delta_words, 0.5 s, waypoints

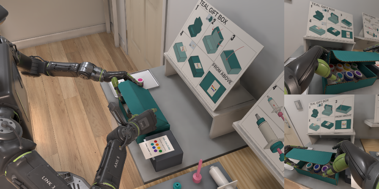R -5 812 750, -9 66 74, 92 -23 31, 64, tips 15 -7 125, 15 100 125, 6 44 74, -10 40 66, -21 39 60. L -59 851 929, 59 55 -59, -81 36 -46, 64, tips 15 7 125, 15 -101 125, 6 -44 75, -10 -40 66, -21 -39 60. Base. Camera 951, -1 68 73, 100 1 0

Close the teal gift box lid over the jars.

R left 21 up 28 near 5 tipnear 12 ccw 1 tipleft 18 close 1t500500500i500500499m500500500r500500500l500500499 L down 1 near 1 tipaway 0 open 2t500500500i500492496m500500499r500501500l500500500 B500500500
